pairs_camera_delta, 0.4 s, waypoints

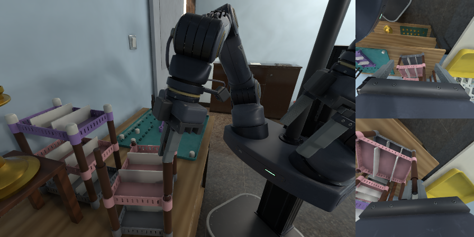R -24 72 346, -27 92 30, 46 39 -80, 13. L 236 28 335, -40 77 50, -29 42 -86, 110. Base. Camera 1273, 0 -90 -43

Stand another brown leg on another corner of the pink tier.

R: position x=-4 y=+9 z=+3 rotation rx=+0.0 ry=+0.2 rz=-0.5 grip=-13 | L: position x=+0 y=+0 z=+0 rotation rx=-0.1 ry=+0.0 rz=+0.0 | base forward=+0 left=+0 turn_left=+0.0
